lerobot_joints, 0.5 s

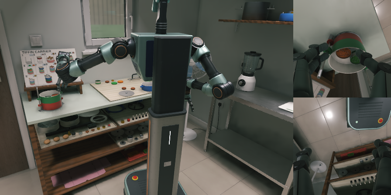R joints -50 17 139 11 -87 -77, 160 -267 794, 0 0 -100, 0 100 0, 126, tips 0 -75 146, 12 74 147, -12 74 147. L joints 9 63 89 52 -93 -26, 455 598 956, 9 19 -98, -91 42 -1, 56, tips 0 37 145, 12 -36 147, -12 -36 147. Torso joints 742. Base. Camera -1059 447 1465, 88 -29 -38, -31 -95 3
{"right_j1.pos": -50.2, "right_j2.pos": 17.0, "right_j3.pos": 138.7, "right_j4.pos": 10.8, "right_j5.pos": -87.4, "right_j6.pos": -77.3, "right_grip.pos": 100, "right_thumb_x.pos": 0.0, "right_thumb_y.pos": -74.9, "right_thumb_z.pos": 145.6, "right_index_x.pos": 11.5, "right_index_y.pos": 73.7, "right_index_z.pos": 146.7, "right_middle_x.pos": -11.5, "right_middle_y.pos": 73.7, "right_middle_z.pos": 146.7, "left_j1.pos": 8.6, "left_j2.pos": 63.2, "left_j3.pos": 89.4, "left_j4.pos": 52.3, "left_j5.pos": -92.7, "left_j6.pos": -26.4, "left_grip.pos": 45, "left_thumb_x.pos": 0.0, "left_thumb_y.pos": 37.2, "left_thumb_z.pos": 145.4, "left_index_x.pos": 11.5, "left_index_y.pos": -36.2, "left_index_z.pos": 146.8, "left_middle_x.pos": -11.5, "left_middle_y.pos": -36.2, "left_middle_z.pos": 146.7, "t1.pos": 742.1, "forward.pos": 0.0, "left.pos": 0.0, "turn_left.pos": 0.0}

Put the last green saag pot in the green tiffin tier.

{"right_j1.pos": -50.2, "right_j2.pos": 17.3, "right_j3.pos": 138.7, "right_j4.pos": 11.0, "right_j5.pos": -87.3, "right_j6.pos": -77.1, "right_grip.pos": 100, "right_thumb_x.pos": 0.0, "right_thumb_y.pos": -74.9, "right_thumb_z.pos": 145.6, "right_index_x.pos": 11.5, "right_index_y.pos": 73.6, "right_index_z.pos": 146.8, "right_middle_x.pos": -11.5, "right_middle_y.pos": 73.6, "right_middle_z.pos": 146.8, "left_j1.pos": 8.6, "left_j2.pos": 63.2, "left_j3.pos": 89.5, "left_j4.pos": 52.2, "left_j5.pos": -92.9, "left_j6.pos": -26.3, "left_grip.pos": 45, "left_thumb_x.pos": 0.0, "left_thumb_y.pos": 37.6, "left_thumb_z.pos": 145.4, "left_index_x.pos": 11.5, "left_index_y.pos": -36.6, "left_index_z.pos": 146.8, "left_middle_x.pos": -11.5, "left_middle_y.pos": -35.9, "left_middle_z.pos": 146.8, "t1.pos": 742.1, "forward.pos": 55.2, "left.pos": 7.7, "turn_left.pos": -12.0}
